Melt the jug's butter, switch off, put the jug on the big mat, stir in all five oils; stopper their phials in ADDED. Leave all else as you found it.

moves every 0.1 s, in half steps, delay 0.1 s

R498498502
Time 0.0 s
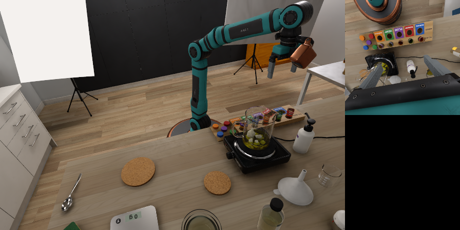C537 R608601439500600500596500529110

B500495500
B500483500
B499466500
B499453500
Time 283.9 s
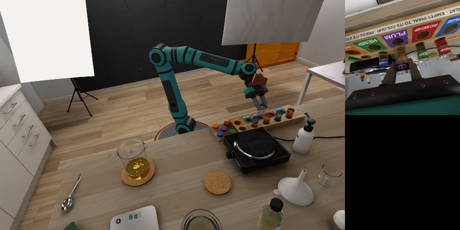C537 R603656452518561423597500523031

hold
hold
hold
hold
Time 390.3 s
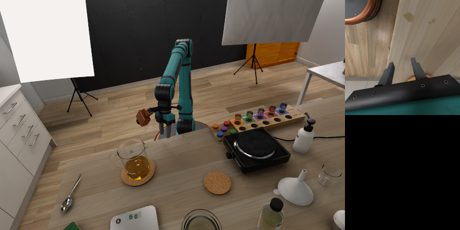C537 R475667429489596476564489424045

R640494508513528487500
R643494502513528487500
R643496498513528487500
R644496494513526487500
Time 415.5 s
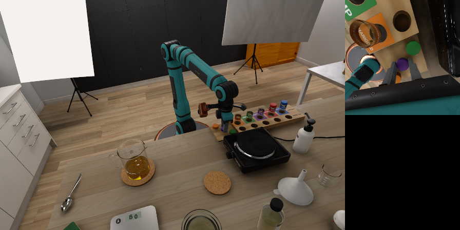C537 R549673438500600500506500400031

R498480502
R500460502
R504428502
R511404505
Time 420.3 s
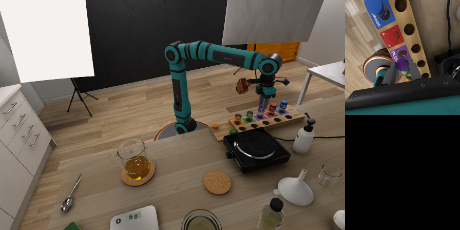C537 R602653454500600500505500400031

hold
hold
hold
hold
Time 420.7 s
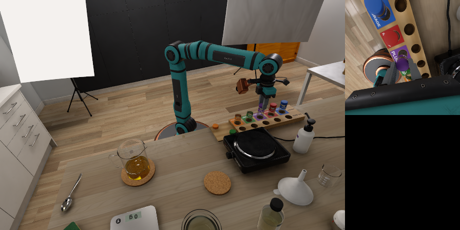C537 R602653454500600500505500400031

hold
hold
hold
R498504504
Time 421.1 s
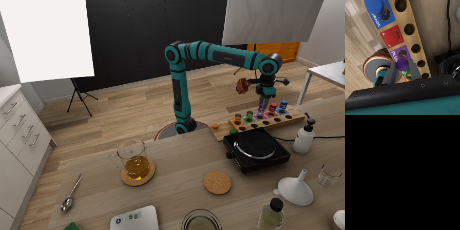C537 R602653454500600500505500400031

R498510504
R498516504
R498516504502500500513
hold
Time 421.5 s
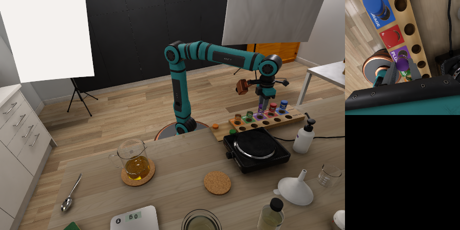C537 R602656454500600499505499400032

R498504502
hold
R498496502
R498480502
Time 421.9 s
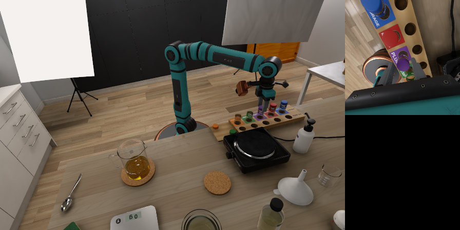C537 R602657454500600500505500400045

R492462499
R464458482498496500500
R432466464498492500500
R401480449500488500500
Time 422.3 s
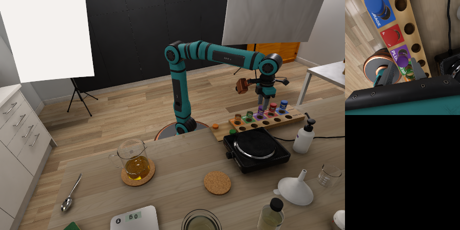C537 R599652453500600500507500400045

R390490441500488500500
R386498439500488500500
R384502439500488500500
R384508439498488500500
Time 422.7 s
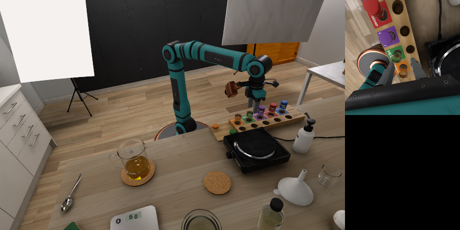C537 R581650443501600501514500401045

R388518441498488502500
R403546447498490502500
R424570459500492502500
R451576474500494502500
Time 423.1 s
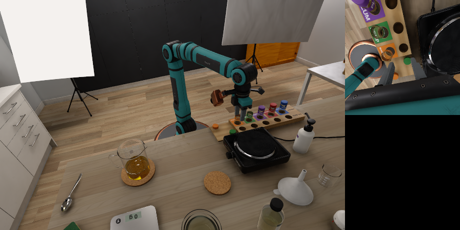C537 R562655433501600500521500402045

R473564489
R490538497
hold
R500502500498500500500
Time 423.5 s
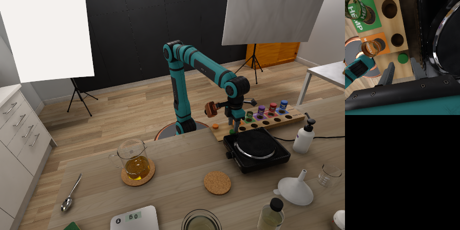C537 R558666430500600501523501403045

hold
hold
hold
hold
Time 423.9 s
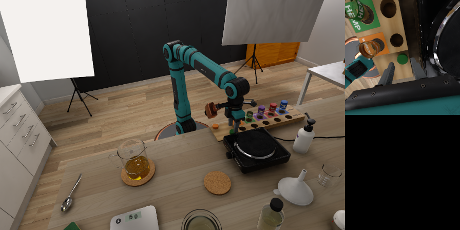C537 R558666430500600500523500403045

hold
hold
hold
hold
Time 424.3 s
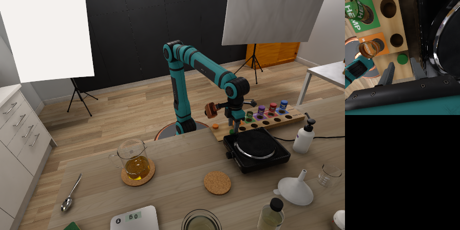C537 R558666430500600500523500403045

R500498502
hold
hold
R500512502
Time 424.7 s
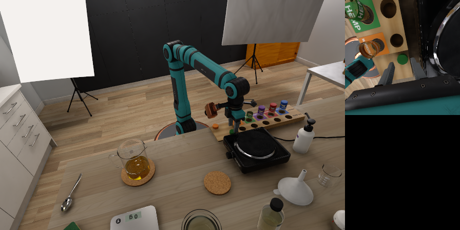C537 R558666430500600500523500403045

R500526502
R500536502
R500536502
R500524502
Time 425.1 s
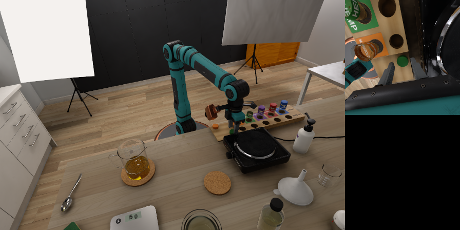C537 R558671430500600500523500403045

hold
hold
R500498502500500500460
R500498502500500500460
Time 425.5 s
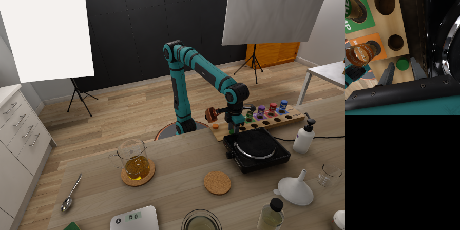C537 R558673430500600500523500403044

R498498502500500500466
hold
R498494502
R500482502
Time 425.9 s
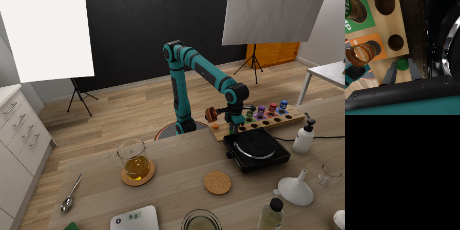C537 R558673430500600500523500403031

R502464502
R507436507
R517412514
R535404530
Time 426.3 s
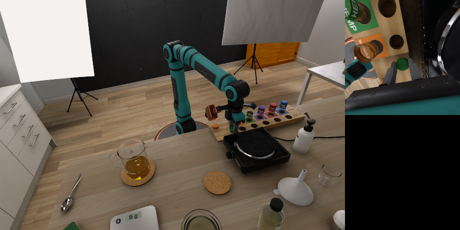C537 R559666430500600500523500403031

R553414544
R572434558
R583452566
R589474568
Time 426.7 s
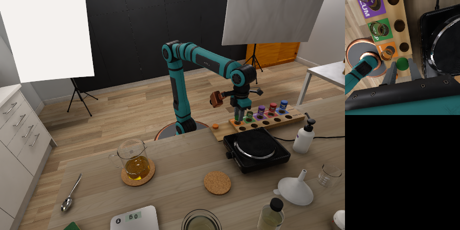C537 R567653437500600500523500403031

R587494568
R570508556
R550514542
R528510523
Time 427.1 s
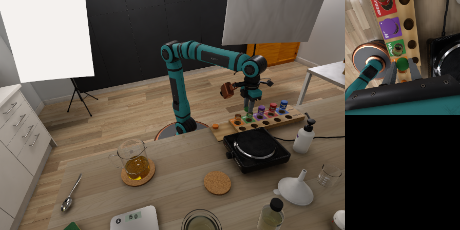C537 R583651449500600500523500403031

hold
hold
hold
hold
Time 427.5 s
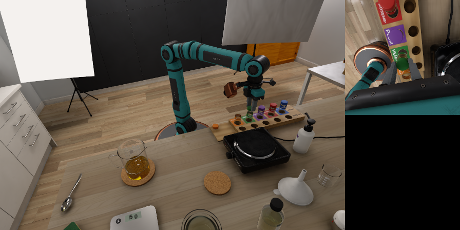C537 R585652450500600500523500403031

hold
hold
hold
R498498502
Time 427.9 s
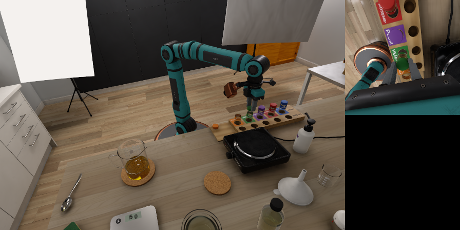C537 R585652450500600500523500403031

hold
hold
R500508502
R502518504
